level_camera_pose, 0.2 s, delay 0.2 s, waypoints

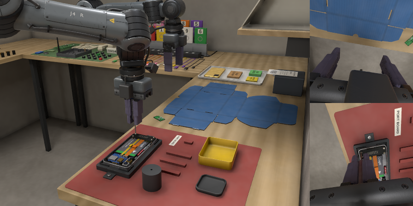R -66 353 762, 0 100 0, 88 0 -47, 12. L 66 286 1101, 0 100 0, -45 0 -89, 94. Base. Camera 426, -1 37 93, 100 2 0
R483588440500600500588500453012 L517571525500600500455500411094 B500500500

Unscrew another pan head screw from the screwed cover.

R483588440500600499587499450000
